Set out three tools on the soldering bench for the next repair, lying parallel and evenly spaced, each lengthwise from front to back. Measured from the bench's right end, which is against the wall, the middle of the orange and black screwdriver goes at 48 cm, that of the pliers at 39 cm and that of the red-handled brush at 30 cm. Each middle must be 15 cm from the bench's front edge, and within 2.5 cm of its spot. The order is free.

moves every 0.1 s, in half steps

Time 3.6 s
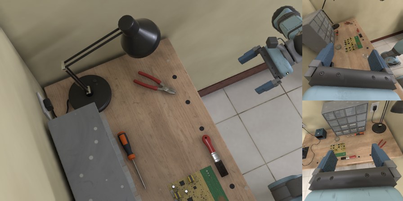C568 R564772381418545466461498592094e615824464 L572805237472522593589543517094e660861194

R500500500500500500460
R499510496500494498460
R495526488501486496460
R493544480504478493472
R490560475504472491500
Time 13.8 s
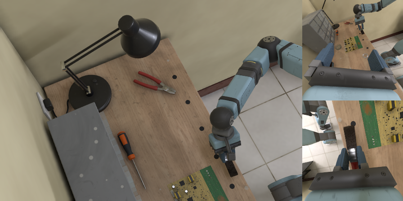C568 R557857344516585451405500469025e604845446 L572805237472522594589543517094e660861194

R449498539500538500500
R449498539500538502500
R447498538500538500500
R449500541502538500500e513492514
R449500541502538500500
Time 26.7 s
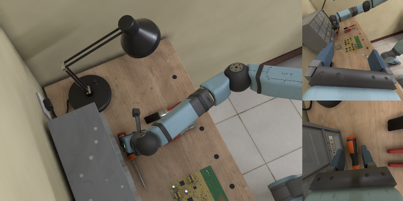C568 R469859361458583536587527540046e567827407 L572805237472522594589543517094e660861194

R484540504
R486532505
R491524504
hold
R500504500
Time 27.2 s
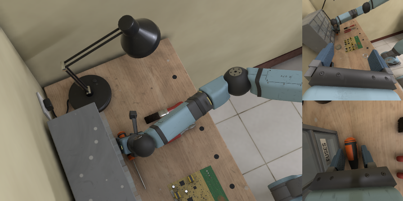C568 R467867362458583536587527540046e567829404 L572805237472522594589543517094e660861194

hold
R500500500500500500460
R500500500500500500460
R498500500500500500460
R500500500500500500467
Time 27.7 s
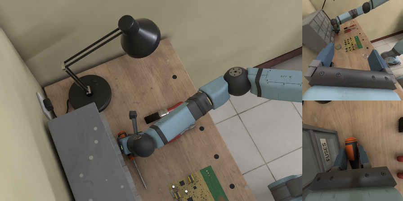C568 R466867362458583536587527540032e567829404 L572805237472522594589543517094e660861194

R500500500
hold
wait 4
R505474503
R513450505
R515444508
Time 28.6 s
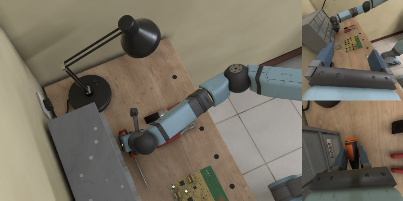C568 R468860363457583536587527540032e567828407 L572805237472522594589543517094e660861194

R513454507
R507474504
hold
R500498500
hold
R500500498500498500500
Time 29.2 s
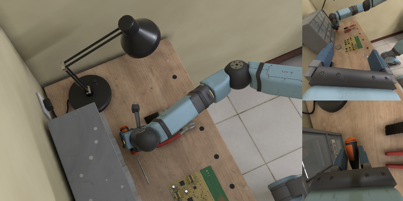C568 R470855364458583536587527540032e567826409 L572805237472522594589543517094e660861194

R507500496500490500500
R514498493500480500500
R519498490500472500500
R524498485500464500500
R527498484500462500500
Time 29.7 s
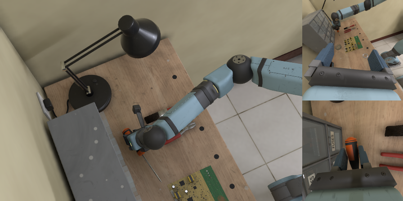C568 R474855361451583526577527558032e570826416 L572805237472522594589543517094e660861194

R527498484498462500500
R529500484498460500500
R528500486500460500500
R527498484500462500500
R527500484500462500500
